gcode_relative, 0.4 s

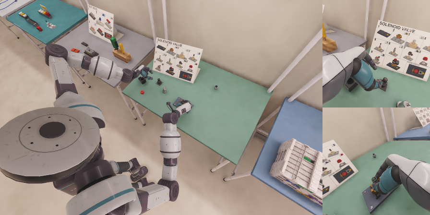R 677 219 920, 35 70 -62, 91 -42 3, 4, tips 21 43 153, 23 78 154, 9 55 79. L 578 571 968, 59 -31 -74, -47 -88 0, 24, tips 21 -27 153, 22 -89 155, 9 -54 93. Base. Camera 298 -295 1996, 17 46 -87, 87 -49 -9

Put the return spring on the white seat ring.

T1 G91 G1 X0.0 Y0.0 Z-1.9 A0.0 B0.0 C0.0 S0.0
T2 G91 G1 X0.0 Y0.0 Z0.0 A0.0 B0.0 C0.0 S24.1
